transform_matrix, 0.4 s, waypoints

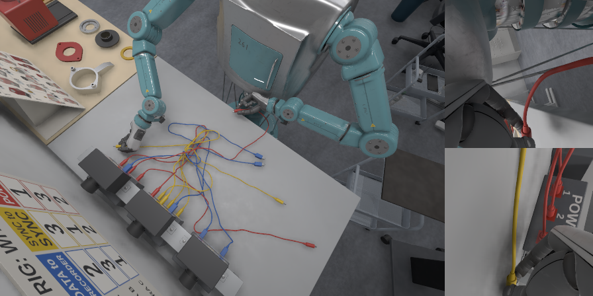R 644 -241 12, 55 -63 -55, 76 65 0, 0, tips 15 36 124, 16 57 126, 7 44 64. L 221 31 43, 66 -52 -55, 62 78 0, 1, tips 15 -36 124, 16 -59 124, 6 -45 63. Base. Camera 658 250 809, -31 -20 -93, -62 78 4
right matrix: -0.359 0.757 0.546 0.644 0.419 0.653 -0.631 -0.241 -0.834 0.002 -0.552 0.012; gripper: 0.000; thumb: 0.015 0.036 0.124; index: 0.016 0.057 0.126; middle: 0.007 0.044 0.064
left matrix: -0.424 0.624 0.656 0.221 0.344 0.781 -0.521 0.031 -0.838 0.005 -0.546 0.043; gripper: 0.001; thumb: 0.015 -0.036 0.124; index: 0.016 -0.059 0.124; middle: 0.006 -0.045 0.063
base: 0.000 0.000 0.000

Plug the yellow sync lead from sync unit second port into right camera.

right matrix: -0.359 0.757 0.545 0.644 0.418 0.653 -0.631 -0.242 -0.834 0.001 -0.552 0.041; thumb: 0.017 0.046 0.121; index: 0.018 0.045 0.122; middle: 0.007 0.045 0.063
left gripper: 0.000; thumb: 0.016 -0.045 0.121; index: 0.018 -0.049 0.121
